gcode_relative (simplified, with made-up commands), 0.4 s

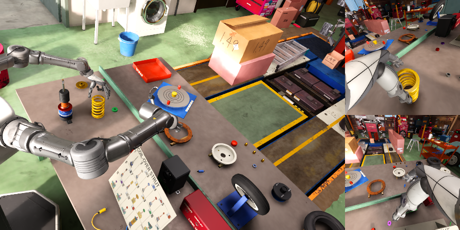R 527 -631 1238, 40 29 -87, 52 -85 -4, 104, tips 9 -10 133, 25 112 135, 7 113 135, -11 113 131. L 725 -73 957, -32 -25 -91, -62 78 0, 98, tips 9 6 134, 25 -108 136, 7 -108 135, -11 -43 71. Base. Camera -357 -916 2171, 70 21 -68, 46 -86 21

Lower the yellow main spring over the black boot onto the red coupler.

T2 G91 G1 X-4.3 Y-3.3 Z-20.7 A0.0 B0.0 C0.0 S98.3
